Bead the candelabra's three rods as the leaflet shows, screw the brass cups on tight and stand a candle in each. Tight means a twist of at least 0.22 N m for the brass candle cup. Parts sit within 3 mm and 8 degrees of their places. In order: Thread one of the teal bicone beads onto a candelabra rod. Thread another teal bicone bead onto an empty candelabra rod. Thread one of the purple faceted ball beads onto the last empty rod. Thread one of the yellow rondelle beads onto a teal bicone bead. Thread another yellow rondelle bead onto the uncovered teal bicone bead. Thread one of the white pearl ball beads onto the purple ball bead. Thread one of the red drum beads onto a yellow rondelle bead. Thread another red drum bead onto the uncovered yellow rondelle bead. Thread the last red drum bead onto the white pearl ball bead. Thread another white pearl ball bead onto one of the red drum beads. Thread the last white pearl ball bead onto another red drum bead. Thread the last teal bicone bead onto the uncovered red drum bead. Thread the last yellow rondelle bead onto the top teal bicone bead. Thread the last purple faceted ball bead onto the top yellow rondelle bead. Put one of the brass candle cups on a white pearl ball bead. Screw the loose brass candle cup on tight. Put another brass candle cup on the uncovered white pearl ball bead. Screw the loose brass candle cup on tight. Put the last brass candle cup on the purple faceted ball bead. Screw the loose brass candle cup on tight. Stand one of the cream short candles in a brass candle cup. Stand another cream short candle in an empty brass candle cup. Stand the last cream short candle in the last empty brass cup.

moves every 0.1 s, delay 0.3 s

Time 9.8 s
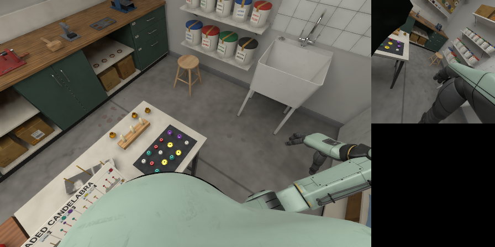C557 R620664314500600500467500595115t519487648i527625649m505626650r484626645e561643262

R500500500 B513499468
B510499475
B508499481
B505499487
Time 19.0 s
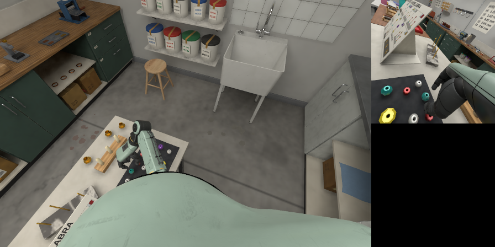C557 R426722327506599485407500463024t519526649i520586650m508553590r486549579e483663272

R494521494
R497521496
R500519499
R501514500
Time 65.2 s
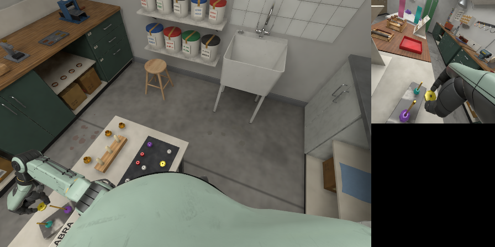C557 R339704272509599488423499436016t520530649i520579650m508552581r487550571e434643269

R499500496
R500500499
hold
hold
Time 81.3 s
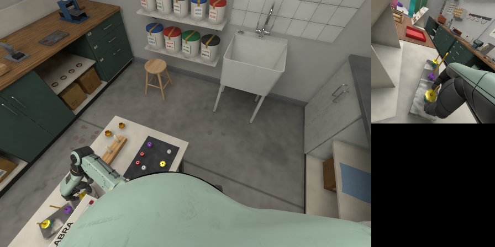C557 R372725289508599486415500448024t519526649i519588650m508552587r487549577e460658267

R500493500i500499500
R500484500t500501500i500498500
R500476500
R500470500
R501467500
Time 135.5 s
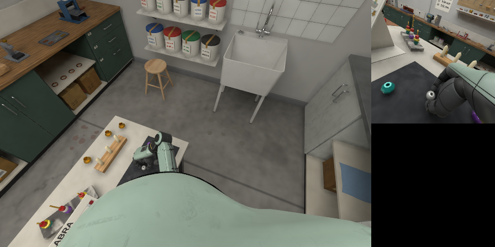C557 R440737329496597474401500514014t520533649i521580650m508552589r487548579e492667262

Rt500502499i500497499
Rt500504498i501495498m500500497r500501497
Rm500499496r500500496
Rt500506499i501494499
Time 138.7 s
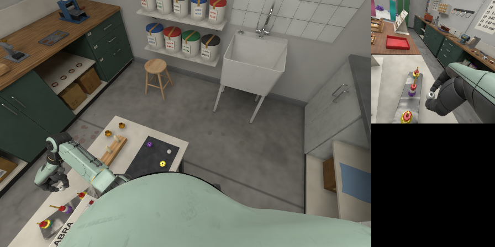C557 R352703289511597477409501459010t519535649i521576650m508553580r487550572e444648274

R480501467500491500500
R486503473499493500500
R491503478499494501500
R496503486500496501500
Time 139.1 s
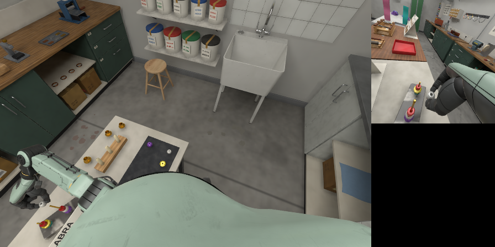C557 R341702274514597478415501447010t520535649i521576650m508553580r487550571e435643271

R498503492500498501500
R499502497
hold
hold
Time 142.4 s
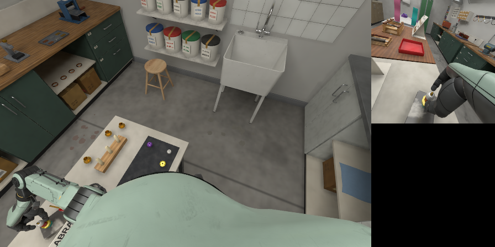C557 R338716258515597479420500440018t520530649i520583651m508552586r487549577e429640265

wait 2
R500492500
R500484500
R501475500t500497500i499502500
R502468501
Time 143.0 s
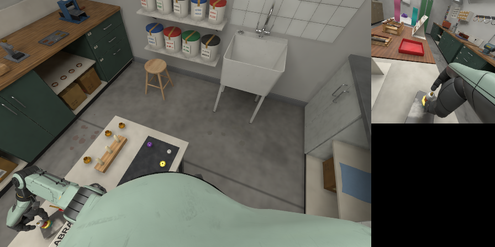C557 R338716258515597479420500440018t520530649i520583651m508552589r487549579e429640265

R506463504500501499500
R512461508500503498500
R520465514500504498500
R528473520499505498500
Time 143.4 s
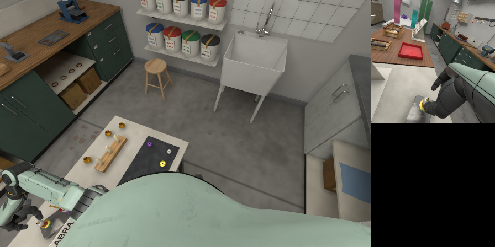C557 R339703259515597479420500441022t520527649i520584651m508552589r487549579e432643264

R535483525499506498500
R540490528499506498500
R542497529499506498500
R543502530500506498500
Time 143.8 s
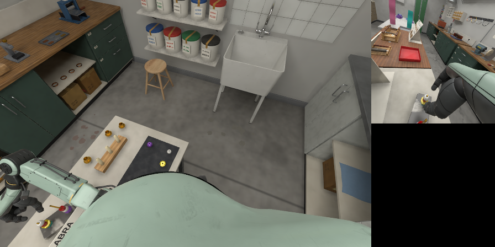C557 R348689266515597478415501447022t520527649i520585651m508552589r487549579e440648265

R543506530500505498500
R543508530499505498500
R542509530499505498500
R542511530500504499500
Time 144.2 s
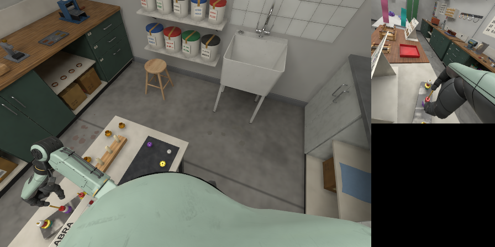C557 R367688278513596477411502455022t520527649i520585651m508552589r487549579e453656266

R542512530500504499500
R542512530500505498500
R542513530500504498500
R541513529500504499500
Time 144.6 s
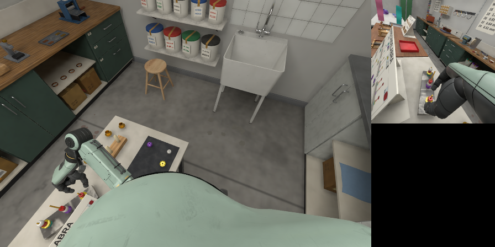C557 R386692291512596475407502462022t520527649i520585651m508552589r487549579e466661267

R541514529500504499500
R542514530501504499500
R542514530501504499500
R541515529500504499500
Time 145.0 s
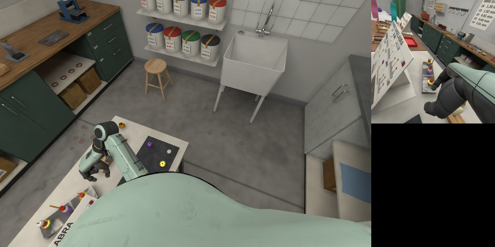C557 R404697304511596474405503469022t520527649i520585651m508552589r487549579e475663267

R541515529500504500500
R541515530501504500500
R541515530501504499500
R541515529501504499500
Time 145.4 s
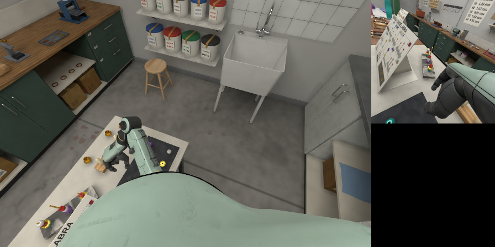C557 R422704317509596473403502476022t520527649i520585651m508552589r487549579e482664269

R541515529501504499500
R541514529501504500500
R541514530501504500500
R541515530501504500500
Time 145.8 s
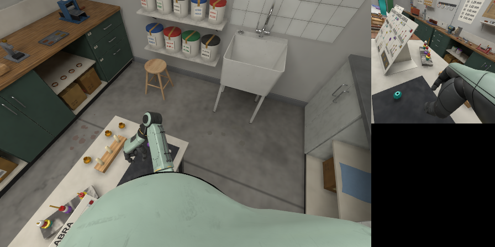C557 R440710330507596473402502482022t520527649i520585651m508552589r487549579e487664273

R540515529501504500500
R539514528501504500500
R535512525501504500500
R530511522501503500500
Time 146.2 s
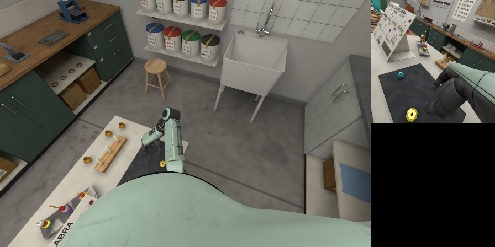C557 R461718345503596473401501489022t520527649i520585651m508552589r487549579e494660283

R525509517501503499500
R520507514501503499500
R513505509501502500500
R507504505
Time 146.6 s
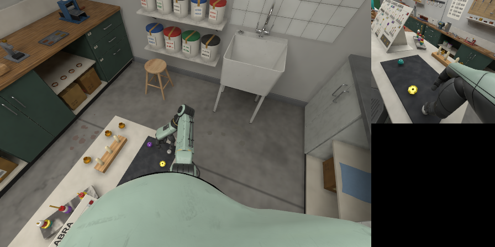C557 R473722354501596473400500494022t520527649i520585651m508552589r487549579e498656290

hold
R500500501
R500500500
hold
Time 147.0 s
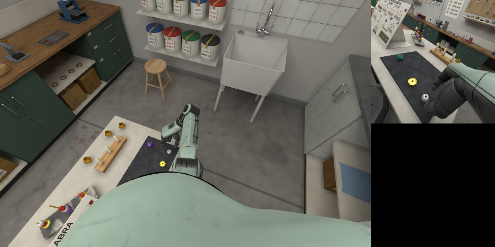C557 R478724357501596473400500497022t520527649i520585651m508552589r487549579e501654294

hold
R496504496
R493508493
R493514493
R495519495
R498521497
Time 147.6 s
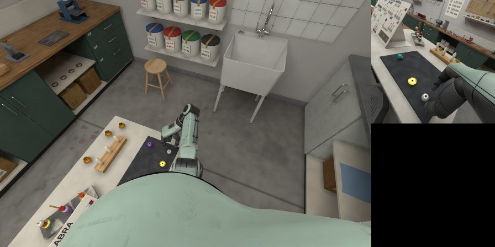C557 R478725357501596474400500497022t520527649i520585651m508552589r487549579e501654294

R500518500
R500512501
R500507500
R500504500
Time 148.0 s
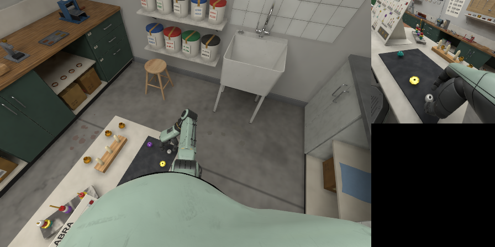C557 R476733354501596473400500497022t520527649i520585651m508552589r487549579e500654294

hold
hold
Rt500503500i501495500
Rt500506500i501492500
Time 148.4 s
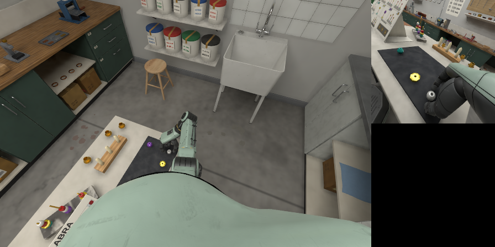C557 R476737355501596474400500497022t520527649i520585651m508552589r487549579e500653296

Rt500506500i501492500
Rt500505500i501492500
Rt500505500i501492500
Rt500501500i500496499
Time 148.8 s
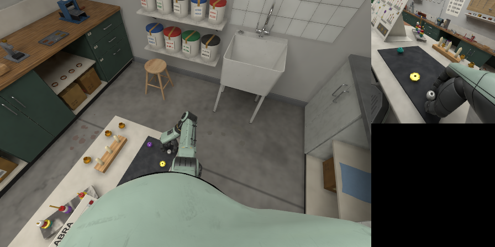C557 R475737355501596474400500497014t520532649i521578651m508552589r487549579e500653295

Rt500505499i500494498m500500499r500500499
Rt500506498m500500496r500500496
Rt500508498i501493498
Rm500500496r500500496
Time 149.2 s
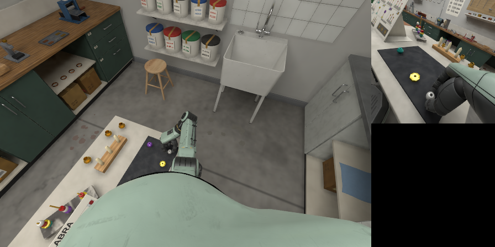C557 R475737355501596474400500497011t520533649i521574651m508552589r487549579e500653295

Rm500500496r500500497
hold
Ri501493498m500500497r500501498
R500499500
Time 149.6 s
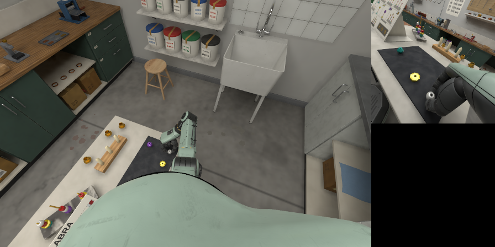C557 R476737355501596474400500497011t520533649i521574651m508553584r487549574e500653295

R500493500
R499486499
R495484496500499500500
R488485494500498500500
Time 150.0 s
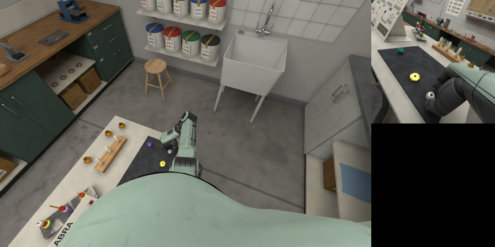C557 R476736355501596474400500497011t519533649i521574651m508553581r487550572e500653295

R478486490500496500500
R469486485499495500500
R461487481499495500500
R456487478500494500500
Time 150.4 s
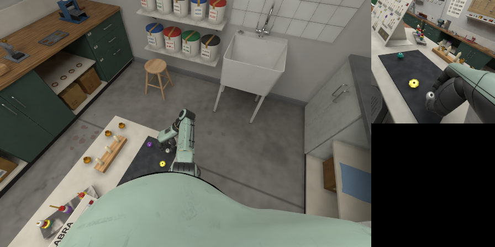C557 R470729352502597475400500493011t519533649i521574651m508553581r487550572e497657290

R455488476499494500500
R454488476499494501500
R454489476500494501500
R454489476500495501500
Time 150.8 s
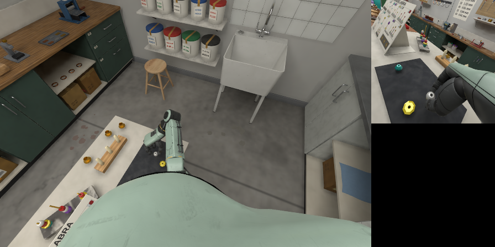C557 R454723344505597475401501485011t519533649i521574651m508553581r487550572e492659284

R454489475499495501500
R454489475499495501500
R454490475499495501500
R455490474500494501500
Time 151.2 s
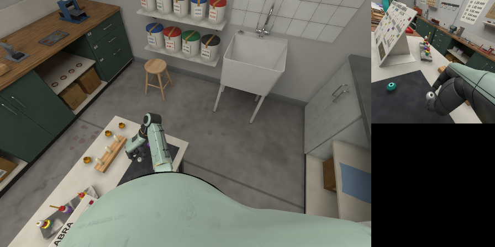C557 R434718333507597475403501477011t519533649i521574651m508553581r487550572e486661278

R454489475500494501500
R454489475499495501500
R455489474499495501500
R455489474500494501500
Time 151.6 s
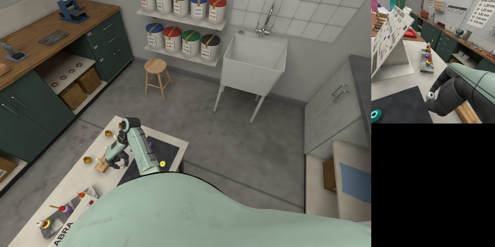C557 R413714321509597476405501468011t519533649i521574651m508553581r487550572e478661275

R455489474500494501500
R456490474500494501500
R460491477500494501500
R466492480499494501500
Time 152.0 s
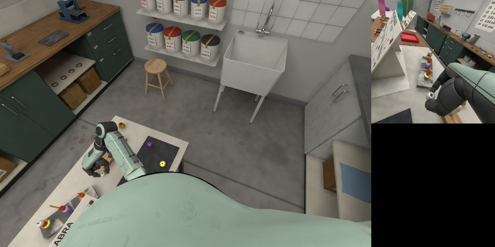C557 R393709310512597477409501459011t519533649i521574651m508553581r487550572e469659275

R472494483499495501500
R478495487500496501500
R485498491500497501500
R491499495
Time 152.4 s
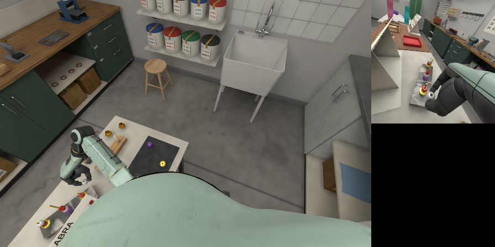C557 R377705299514596477413501451011t519533649i521574651m508553581r487550572e459655275

R496500498
R499499500500500501500
hold
hold
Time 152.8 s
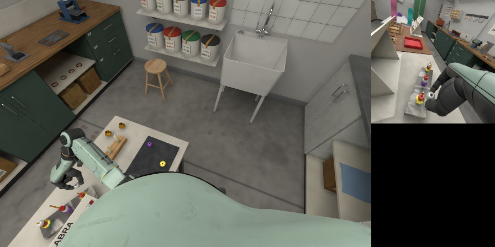C557 R370705296514596478415500447011t519533649i521574651m508553581r487550572e453653275

hold
R500501494
R500502487
R500504483
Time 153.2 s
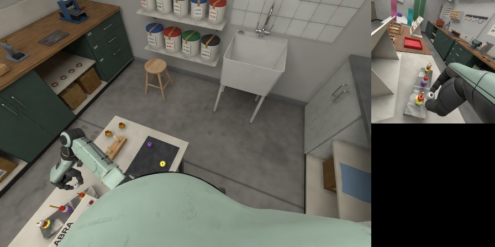C557 R370704296514597478415500447011t519533649i521574651m508553581r487550572e453653275

R501507484
R500508490
R500508496
R500507499
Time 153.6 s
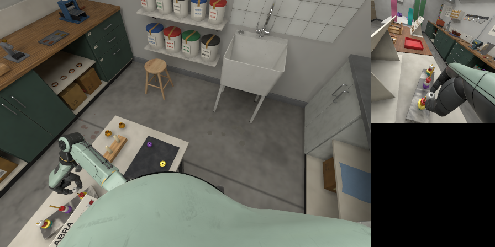C557 R370706290513597478415500447011t519533649i521574651m508553581r487550572e454654272

R500507500
R501506500
R501506500
R500510500
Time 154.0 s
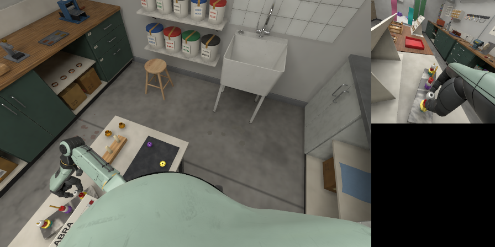C557 R370709288514597478415500447011t519533649i521574651m508553581r487550572e455655271

R500513500
R500511500
R500508500t501506499i501495499m500500499r500500499
Rt500502500i500498500
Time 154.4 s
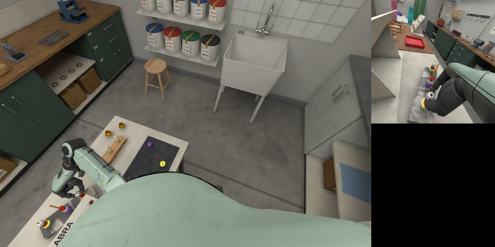C557 R370713288514597478415500447011t519533649i521574651m508553581r487550572e455655271

Rt500499500i500501500m500500501r500500501
Rm500500501r500500501
Rt500499500
Rt500499500i500501500
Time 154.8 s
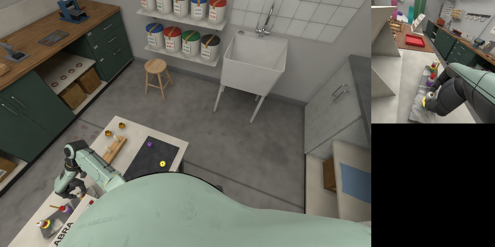C557 R370716288513597478415500447012t519533649i521575651m508553580r487550571e455655271

Rt500497500i499503500
Rt500495499i499508499m500500502r500499502
Rt500497499i499507499m500500503r500499505
Rt500499500i499504500m500501504r500499505
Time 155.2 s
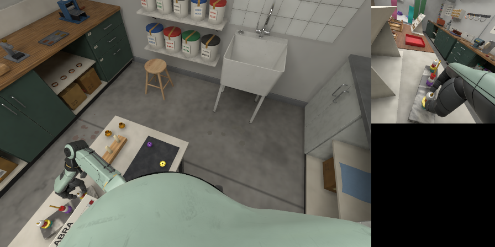C557 R370716288513597478415500447014t519531649i521576651m508553581r487550572e455655271

Rt501502500m500500503r500500504
Ri500499500m500500503r500500503
Rt500502500m500500503
hold
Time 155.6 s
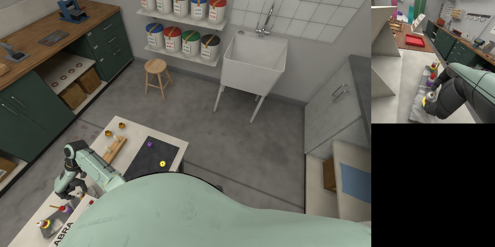C557 R370716288513597478415500447021t519528649i520583650m508553585r487548578e455655271

Rm500500502
R500499500
R500492500m500500501
R500484500t500498500i500502500
R501477501t500496500i499504500
R504474501500501500500
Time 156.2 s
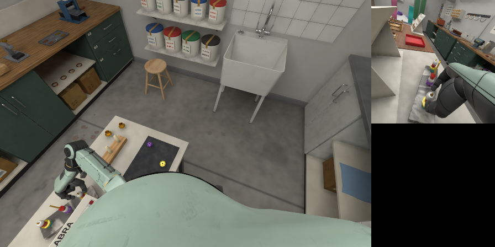C557 R370716288513597478415500447018t519530649i520582650m508553589r487548580e455655271

R513478502499504500500
R523485503498506501500i500501500
R534494505498508501500
R544502507498509501500
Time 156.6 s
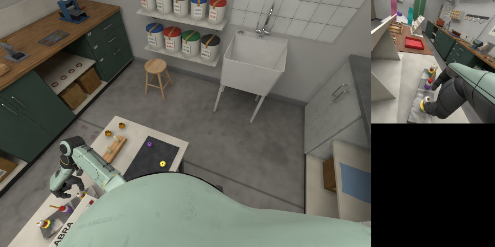C557 R371707289513597478415500448023t519527649i519585650m508553589r487548580e456656270

R550508508498509501500
R552512509499508500500
R552515509499508499500
R552517509500507499500
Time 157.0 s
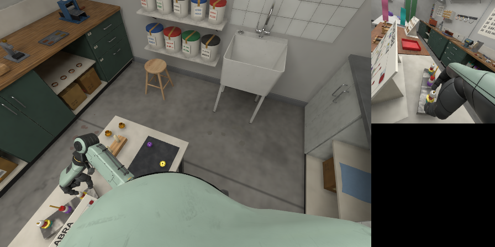C557 R388703291507596474408496460024t519526649i520586650m508553589r487548580e474664263

R551518510500507499500
R551518510500506499500
R551518510501506498500
R549518510501506497500
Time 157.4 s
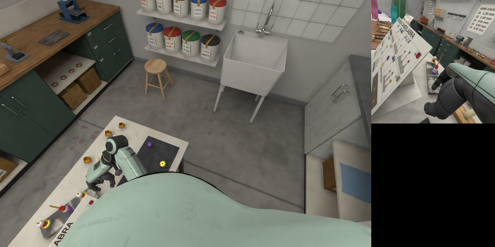C557 R408709295504596473405495470024t519526649i520586650m508553589r487548580e485667256

R544517509501505497500
R539516508501504498500
R532514506501504498500
R525512505501504497500
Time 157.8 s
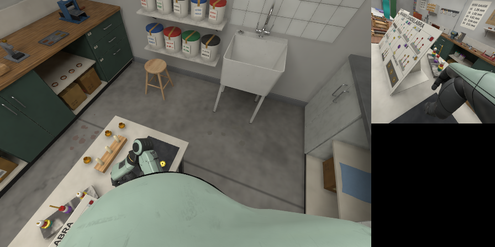C557 R432717300502596473402497481024t519526649i520586650m508553589r487548580e494669246

R517509504
R510507502500501498500
hold
hold
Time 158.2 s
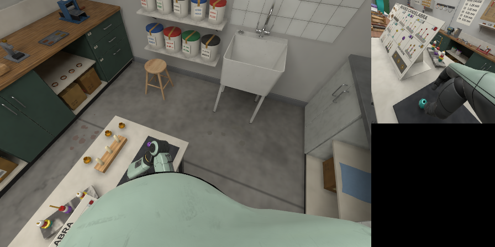C557 R444722302502597474401498487024t519526649i520586650m508553589r487548580e496669243

R500500500
hold
hold
R497504497
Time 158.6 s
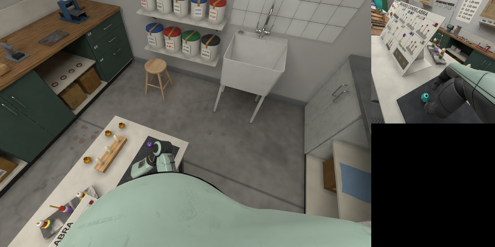C557 R447724303503597474401500488024t519526649i520586650m508553589r487548580e496669243

R494509494
R494515493
R495519495
R497520497
R499517499
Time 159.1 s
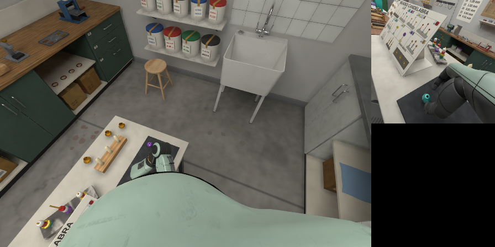C557 R445727301503596474401500488024t519526649i520586650m508553589r487548580e496669242

R500512500
R501508501
hold
R500501500
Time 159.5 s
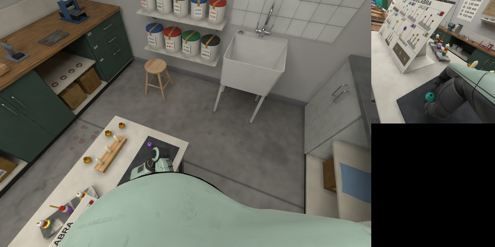C557 R444735300503596474401500488024t519526649i520586650m508553589r487548580e496669242

Rt500502500i500497500
Rt500505500i500494500
hold
Rt500504500i501494500
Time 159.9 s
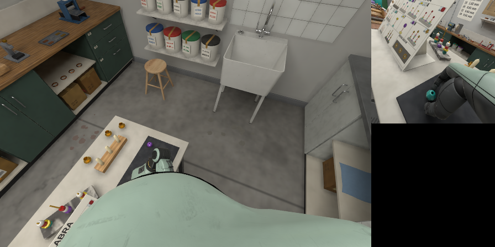C557 R444737300503597474401500488024t519526649i520586650m508553589r487548580e496669242

Rt500504500i501494500
Rt500504500i501494500
Rt500501500i500498500
Rt500504499i500495498m500500498r500500498
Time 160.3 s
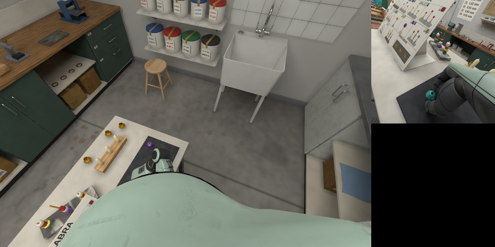C557 R444737300503597474401500488016t519531649i520579650m508553589r487548580e496669242

Ri501494498m500500496r500500496
Rt501507499i501493499
Ri501494499m500500496r500500496
Rm500500496r500500497
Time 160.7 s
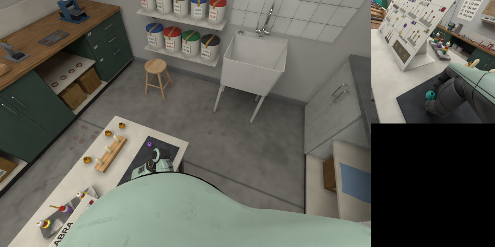C557 R444737300503597474401500488014t519532649i521577650m508553587r487549578e496669242

Rt500506499m500500496r500501497
R500498500
R500492500
R499485500m500500499r500501499
